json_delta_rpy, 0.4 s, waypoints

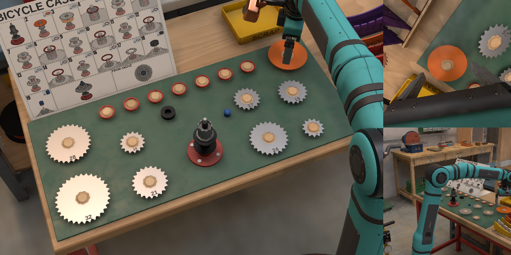R 732 -66 55, 0 0 -100, -88 47 0, 110. Camera -157 408 1143, 53 -11 -84, -24 -97 -2

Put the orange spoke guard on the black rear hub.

{"arm": {"position": {"x": -0.8, "y": 0.3, "z": -35.7}, "rotation": {"roll": -0.2, "pitch": -0.1, "yaw": 0.0}}}
